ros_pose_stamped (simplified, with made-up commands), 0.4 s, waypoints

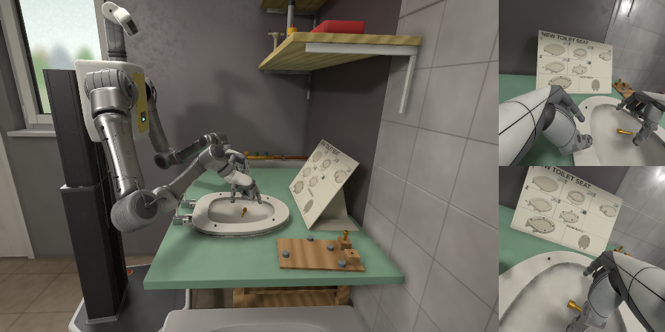R 519 -195 846, 13 18 -97, 91 -41 5, 65, tips 10 -4 134, 16 107 135, 7 47 80, -11 44 71. L 519 -32 894, -11 -70 -71, -99 15 0, 16, tips 15 -28 135, 16 -73 136, 7 -47 80, -11 -43 72. Base. Camera 329 -1107 1281, 20 93 -30, 98 -21 2
right_pose: {position: {x: 0.5191, y: -0.1953, z: 0.8463}, orientation: {x: -0.834, y: -0.540, z: -0.106, w: 0.038}}
right_gripper: {position: 0.0650}
right_thumb: {thumb_x: 0.0097, thumb_y: -0.0040, thumb_z: 0.1339}
right_index: {index_x: 0.0162, index_y: 0.1073, index_z: 0.1354}
right_middle: {middle_x: 0.0066, middle_y: 0.0472, middle_z: 0.0798}
right_ring: {ring_x: -0.0107, ring_y: 0.0437, ring_z: 0.0714}
left_pose: {position: {x: 0.5193, y: -0.0316, z: 0.8940}, orientation: {x: 0.603, y: -0.701, z: 0.248, w: 0.289}}
left_gripper: {position: 0.0156}
left_thumb: {thumb_x: 0.0148, thumb_y: -0.0282, thumb_z: 0.1345}
left_index: {index_x: 0.0163, index_y: -0.0729, index_z: 0.1359}
left_middle: {middle_x: 0.0070, middle_y: -0.0471, middle_z: 0.0804}
left_ring: {ring_x: -0.0111, ring_y: -0.0432, ring_z: 0.0715}
base: {forward: 0.0000, left: 0.0000, turn_left: 0.000}

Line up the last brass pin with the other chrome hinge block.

right_pose: {position: {x: 0.5602, y: -0.2384, z: 0.8606}, orientation: {x: -0.787, y: -0.609, z: -0.094, w: -0.030}}
right_gripper: {position: 0.0413}
right_thumb: {thumb_x: 0.0128, thumb_y: 0.0133, thumb_z: 0.1341}
right_index: {index_x: 0.0162, index_y: 0.0905, index_z: 0.1356}
right_ring: {ring_x: -0.0107, ring_y: 0.0437, ring_z: 0.0707}
left_pose: {position: {x: 0.5260, y: -0.0697, z: 0.8900}, orientation: {x: 0.581, y: -0.725, z: 0.235, w: 0.286}}
left_gripper: {position: 0.0154}
left_thumb: {thumb_x: 0.0146, thumb_y: -0.0280, thumb_z: 0.1345}
left_index: {index_x: 0.0161, index_y: -0.0732, index_z: 0.1359}
left_middle: {middle_x: 0.0070, middle_y: -0.0470, middle_z: 0.0804}
left_ring: {ring_x: -0.0111, ring_y: -0.0439, ring_z: 0.0708}
